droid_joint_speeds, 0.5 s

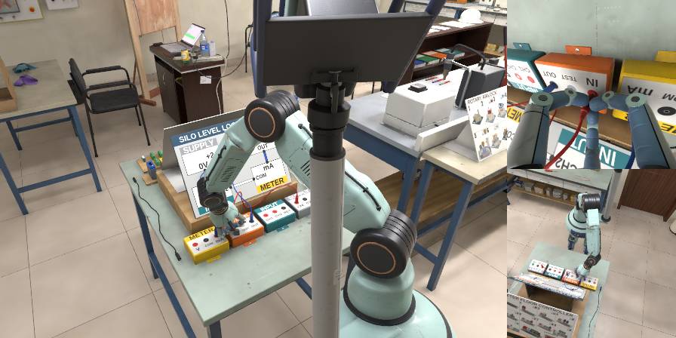R joints -26 40 105 -52 37 11, 487 130 61, 24 -35 -90, 54 83 -18, 5, tips 0 -13 133, 4 3 128, -11 8 133. Torso joints 290. Base. Camera -372 534 907, 73 -42 -54, -52 -86 -2

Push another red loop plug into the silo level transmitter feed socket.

[0.07, -0.04, -0.01, 0.30, -0.07, -0.32, 0.89, 0.000, -0.017, 0.004, 0.013, 0.008, 0.001, -0.016, 0.012, 0.006, 0.000, 0.000, 0.000, 0.000]
